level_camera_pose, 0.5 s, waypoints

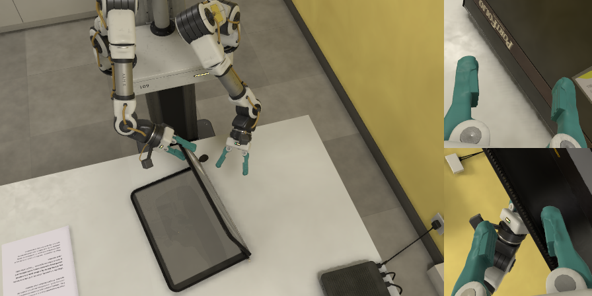R -94 1035 676, 83 54 -14, -54 84 5, 44. L 42 1141 684, -26 58 -78, -95 0 32, 72. Camera 2056, 1 83 55, 100 -1 0
R477759419583554486446584505044 L511785421474558422405500532072

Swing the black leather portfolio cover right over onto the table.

R493756428578560484439579495044 L516765416474558422405500532072
